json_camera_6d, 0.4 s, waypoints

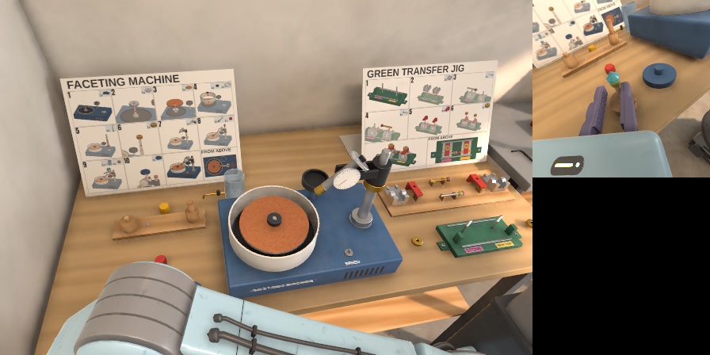R -241 243 652, 32 -57 76, 94 27 -20, 21. Base. Camera 690, 4 -70 -71
{"arm": {"position": [-0.241, 0.243, 0.652], "rotation": [0.092, -0.778, -0.621, 0.943, 0.269, -0.197], "gripper": 0.021}, "base": [0.000, 0.000, 0.000]}

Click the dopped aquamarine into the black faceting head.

{"arm": {"position": [-0.242, 0.243, 0.652], "rotation": [0.093, -0.778, -0.621, 0.943, 0.269, -0.197], "gripper": 0.000}, "base": [0.000, 0.000, 0.000]}
